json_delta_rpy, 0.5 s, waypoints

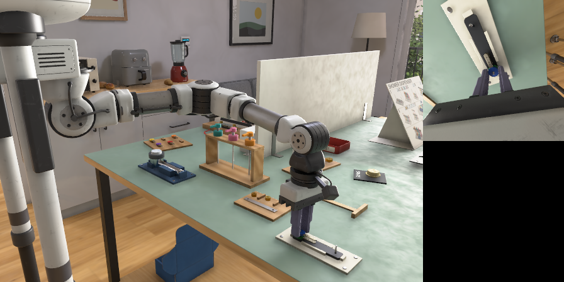R 568 -464 882, -1 1 -100, -99 16 1, 22. Base. Camera -53 -832 1317, 65 70 -30, 73 -68 -1

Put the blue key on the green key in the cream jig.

{"arm": {"position": {"x": 0.0, "y": -0.1, "z": -2.9}, "grip": 0.32}}
